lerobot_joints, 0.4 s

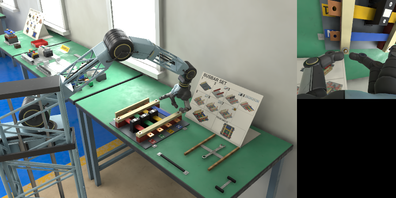R joints 93 52 20 77 -4 57 -106, 233 -765 92, 19 11 -98, 86 47 22, 13, tips 0 -19 158, 30 125 157, 0 17 160, -30 125 157. Torso joints 480. Base. Camera -1273 -257 1066, 85 -18 -49, -23 -97 -4
{"j1.pos": 93.0, "j2.pos": 51.7, "j3.pos": 19.7, "j4.pos": 77.2, "j5.pos": -4.3, "j6.pos": 57.1, "j7.pos": -106.3, "grip.pos": 9, "thumb_x.pos": 0.0, "thumb_y.pos": -19.1, "thumb_z.pos": 157.7, "index_x.pos": 30.3, "index_y.pos": 124.6, "index_z.pos": 157.0, "middle_x.pos": 0.0, "middle_y.pos": 17.2, "middle_z.pos": 160.0, "ring_x.pos": -30.3, "ring_y.pos": 124.7, "ring_z.pos": 156.8, "t1.pos": 480.0, "forward.pos": 0.0, "left.pos": 0.0, "turn_left.pos": 0.0}

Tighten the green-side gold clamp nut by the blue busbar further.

{"j1.pos": 93.0, "j2.pos": 51.7, "j3.pos": 19.7, "j4.pos": 77.5, "j5.pos": -4.3, "j6.pos": 56.7, "j7.pos": -106.3, "grip.pos": 9, "thumb_x.pos": 0.0, "thumb_y.pos": -19.0, "thumb_z.pos": 157.5, "index_x.pos": 30.3, "index_y.pos": 124.3, "index_z.pos": 157.2, "middle_x.pos": 0.0, "middle_y.pos": 17.7, "middle_z.pos": 160.1, "ring_x.pos": -30.3, "ring_y.pos": 124.7, "ring_z.pos": 156.9, "t1.pos": 480.0, "forward.pos": 0.0, "left.pos": 0.0, "turn_left.pos": 0.0}
